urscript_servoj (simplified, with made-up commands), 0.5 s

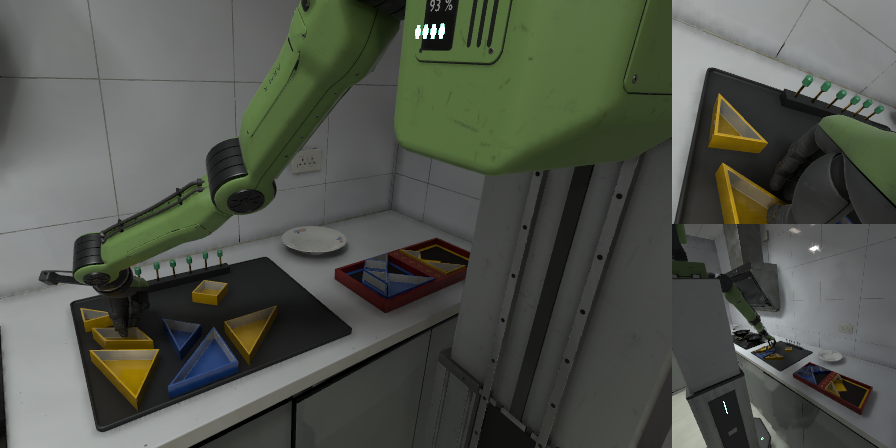R joints 12 35 41 -65 104, 329 -591 34, 1 3 -100, -43 -90 -3, 13, tips 15 33 124, 24 61 126, 6 61 125, -10 40 66. Torso joints 909. Base. Camera 343 216 550, -49 -80 -36, -86 50 6
servoj([0.2126, 0.6061, 0.7126, -1.1374, 1.8148])
rq_move(221)
set_thumb([0.015, 0.033, 0.124])
set_index([0.024, 0.061, 0.126])
set_middle([0.006, 0.061, 0.125])
set_ring([-0.010, 0.040, 0.066])
set_torso([0.909])
set_base([0.000, 0.000, 0.0000])

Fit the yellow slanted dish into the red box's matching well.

servoj([0.2376, 0.5994, 0.6505, -1.0897, 1.8085])
rq_move(219)
set_thumb([0.015, 0.032, 0.124])
